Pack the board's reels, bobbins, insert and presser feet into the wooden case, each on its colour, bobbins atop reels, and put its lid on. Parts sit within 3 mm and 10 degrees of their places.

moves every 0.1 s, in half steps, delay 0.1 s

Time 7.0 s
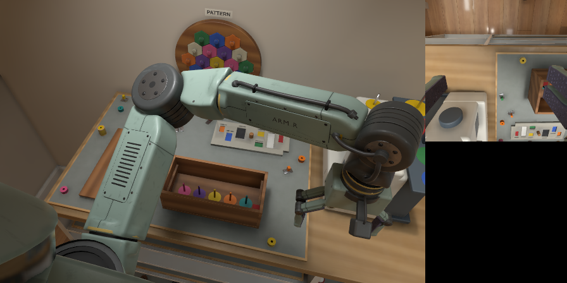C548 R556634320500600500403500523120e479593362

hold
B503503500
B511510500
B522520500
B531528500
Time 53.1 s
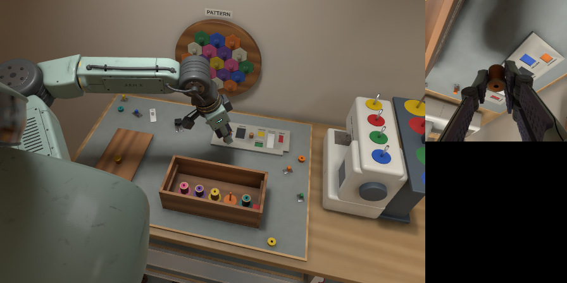C548 R509662398531594512467499595021e400605384

R503494399497536500500e499506502
R503500399500536500500e503510505
R503504409500532500500e508508506
R501506420498528499500e509506505
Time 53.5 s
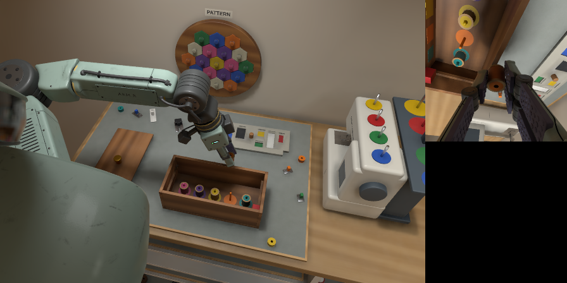C548 R510662376533594503493499600021e400606385

R502506447497520500500
R503504468497512500500
R501502486
R500500497500502500500
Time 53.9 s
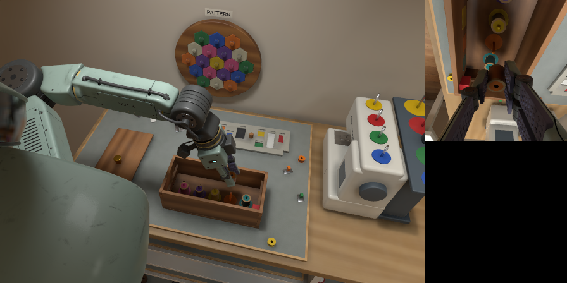C548 R510662366533594498506500600021e401607386

hold
hold
R500520500
R499540502
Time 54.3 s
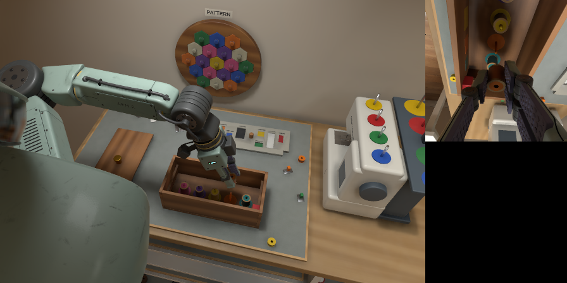C548 R510663366533594498506500600021e402608386

R499552502
R500552500
R500542500e502512504
R500528500
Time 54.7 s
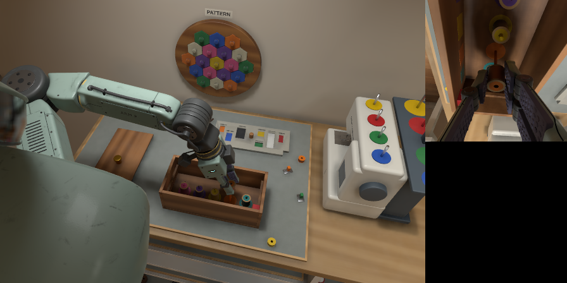C548 R510673366533594498506500600021e402612387

R500516500
R499516502
R499506502
hold
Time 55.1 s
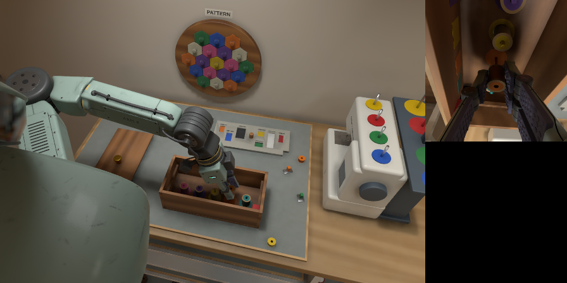C548 R510677366533594498506500600021e402613387

hold
R499512502
R500526500
R502532501
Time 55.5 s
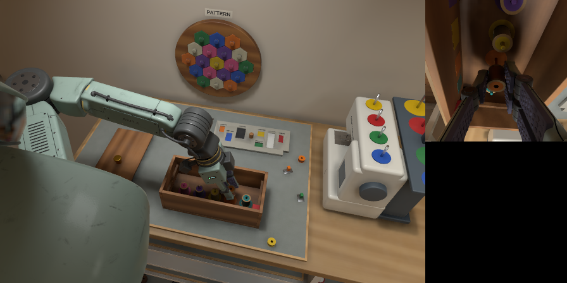C548 R510678366533594498506500600021e402615388

R500530500
R499520502
R499512502500500500510
hold
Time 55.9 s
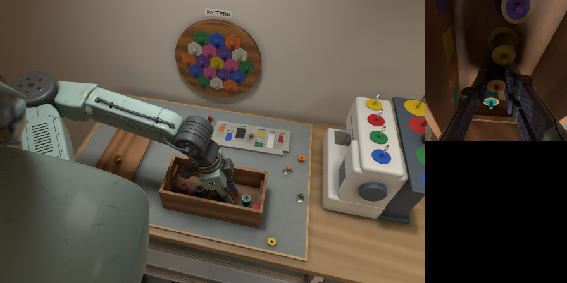C548 R510684366533594498506500600023e402617388

hold
hold
R501498498
R501486498
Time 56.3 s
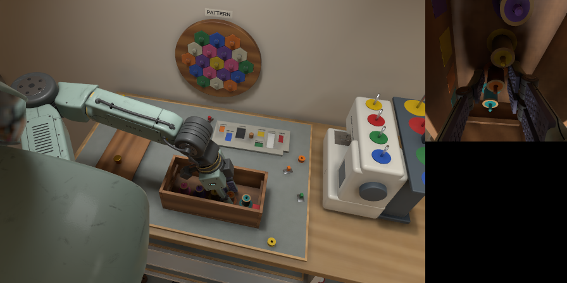C548 R510684366533594498506500600032e402617388

R500470500500500500505e497476495
R495446506
R488426511
R479414522500500503500
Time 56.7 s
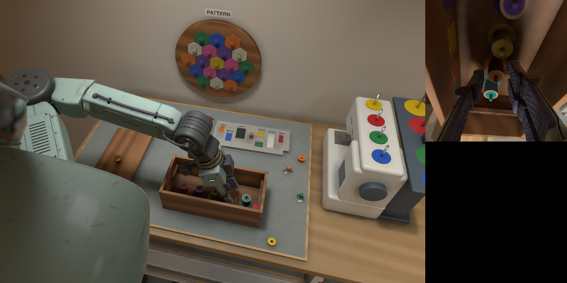C548 R510676367533594498506500600037e400612386

R470418533
R456438547501500506500e459482471
R443460559499500507500e451492468
R433486569501500508500
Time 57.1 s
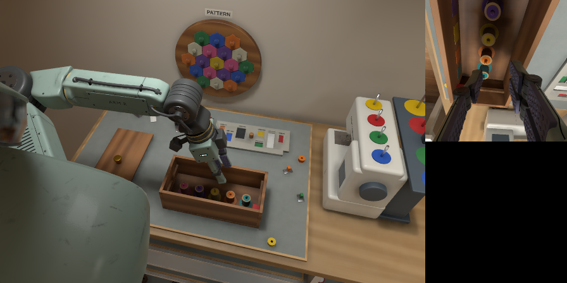C548 R502660375530595499506499600037e392608380

R426504577501500508500
R424512580501500508500
R425514578501500508500e460514470
R425516578502498510500e466508472
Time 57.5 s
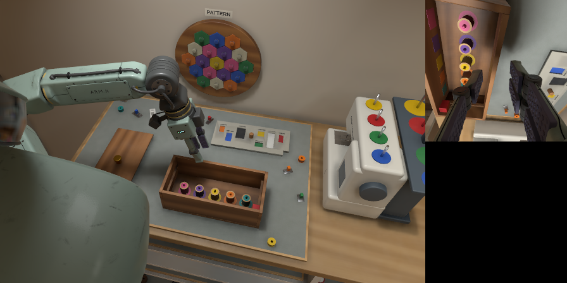C548 R484661392525597498506500600037e382613374

R424516580502498510500e471510476
R424518580501500508500e475512480
R425518578501500508500e484506484
R424518577502500510500e487506487
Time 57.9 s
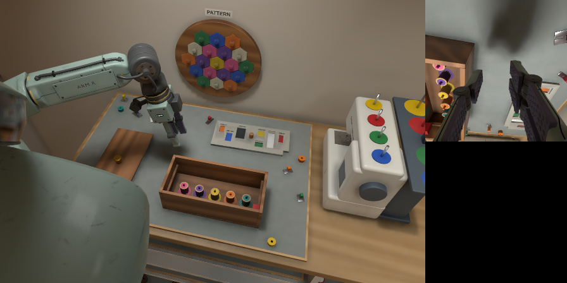C548 R468665409519598498506500600037e376615369

R425518578502500510500e491508492
R425518578502500510500e495506496
R426520577502500510500e498502499
R426520577502500510500e502502501
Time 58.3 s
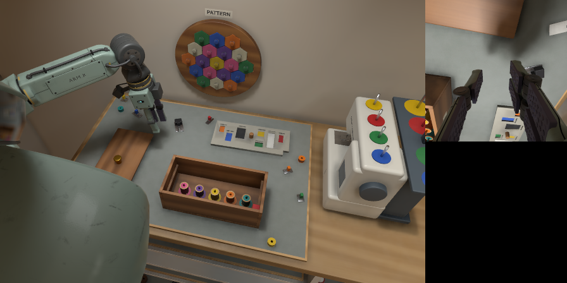C548 R454668423514599499506500600037e375617368

R424518580502500510500
R425518578502500510500
R425520578502498510500e514504517
R425520578502498510500e518504520
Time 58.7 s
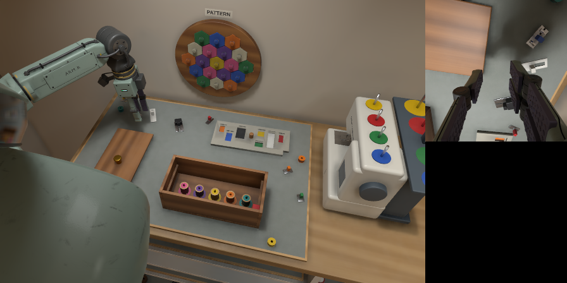C548 R436673441507600499506500600037e377618370

R426520577502500510500e522502523
R433518572502500507500e522502521
R444514562502500507500
R462508544
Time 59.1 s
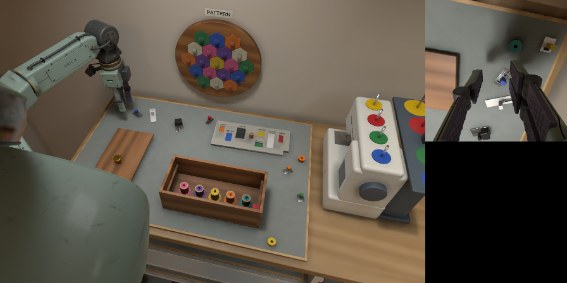C548 R422676454502600499506501600037e381619374

R478506526502500504500
R490502512
R499500504
hold
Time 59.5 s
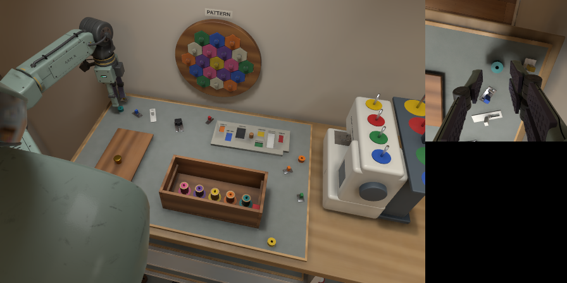C548 R418677459500600500506500600037e383620376

hold
hold
hold
R502526501
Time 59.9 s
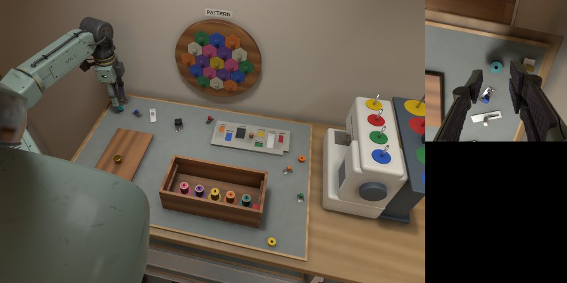C548 R418677459500600500506500600037e383620376

R502550501
R502552501
R500538500500500500476
R501520498
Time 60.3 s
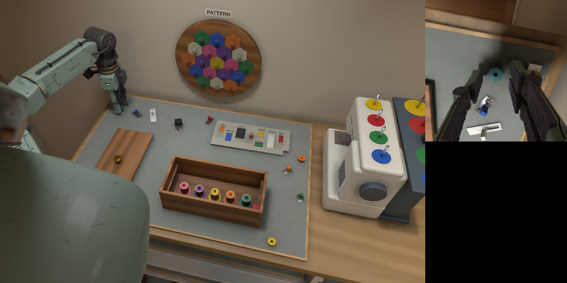C548 R418686459500600500506500600036e383625376

R501510498
R500502500
hold
hold
